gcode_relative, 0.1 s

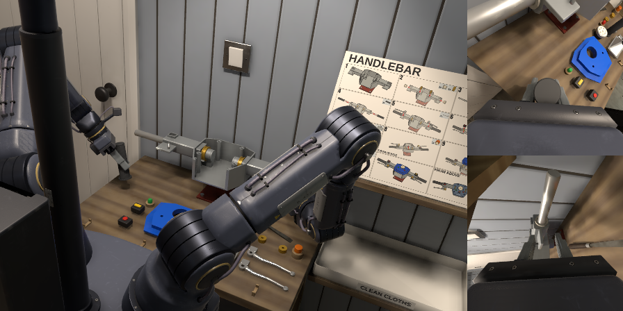R 564 -244 147, 77 60 -23, -9 -25 -96, 40. L 520 282 91, 22 -58 -78, -77 -60 23, 30. Base. Camera -473 -458 850, 81 31 -50, 40 -91 9

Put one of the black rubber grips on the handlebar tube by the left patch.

T1 G91 G1 X-11.2 Y4.7 Z-0.3 A-4.5 B-1.3 C5.5 S51.9
T2 G91 G1 X10.8 Y11.0 Z3.6 A-5.4 B3.1 C3.4 S29.9
